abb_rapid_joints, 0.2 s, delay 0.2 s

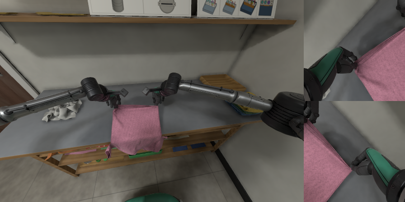R joints 82 46 -82 106 49 -66 55, 558 -109 878, 0 0 -100, 98 19 0, 0, tips 12 44 124, 22 46 124, 5 54 126, -13 47 122, -28 48 109. L joints 85 46 -86 106 48 -66 58, 561 113 876, 0 1 -100, -99 15 0, 0, tips 16 -51 122, 25 -60 126, 3 -50 124, -12 -51 122, -28 -52 109. Torso joints 225. Base. Head -9 34. Camera 151 -13 1281, 72 -12 -68, -15 -99 2
T_ROB_R: MoveAbsJ [82.4,46.3,-82.5,106.3,49.0,-65.6,55.1], vmax, fine, tool0;
T_ROB_R: g_MoveTo 0.0;
T_ROB_R: Set_thumb [12.4,44.1,123.8];
T_ROB_R: Set_index [21.6,46.4,124.4];
T_ROB_R: Set_middle [4.9,53.9,126.4];
T_ROB_R: Set_ring [-12.6,47.3,121.8];
T_ROB_R: Set_little [-27.6,48.4,109.3];
T_ROB_L: MoveAbsJ [85.1,45.9,-85.8,106.0,48.4,-66.0,58.3], vmax, fine, tool0;
T_ROB_L: g_MoveTo 0.0;
T_ROB_L: Set_thumb [16.3,-50.9,122.0];
T_ROB_L: Set_index [25.4,-59.8,125.7];
T_ROB_L: Set_middle [3.3,-50.3,123.5];
T_ROB_L: Set_ring [-12.3,-51.0,121.8];
T_ROB_L: Set_little [-27.9,-52.2,109.3];
Set_torso [225.2];
Set_base [0.0,0.0,0.0];
Set_head [-8.6,34.4];

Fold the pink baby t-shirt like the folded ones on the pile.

T_ROB_R: MoveAbsJ [82.4,46.3,-82.5,106.4,48.9,-65.6,55.1], vmax, fine, tool0;
T_ROB_R: Set_thumb [19.8,78.7,104.2];
T_ROB_R: Set_index [18.3,28.1,115.0];
T_ROB_R: Set_middle [4.7,41.2,120.2];
T_ROB_R: Set_ring [-12.6,47.5,121.8];
T_ROB_R: Set_little [-27.5,49.2,109.3];
T_ROB_L: Set_thumb [19.9,-78.5,105.3];
T_ROB_L: Set_index [20.2,-39.2,116.9];
T_ROB_L: Set_middle [4.9,-44.7,120.2];
T_ROB_L: Set_ring [-12.3,-51.3,122.0];
T_ROB_L: Set_little [-27.8,-52.1,109.3];
Set_head [-8.8,34.4];
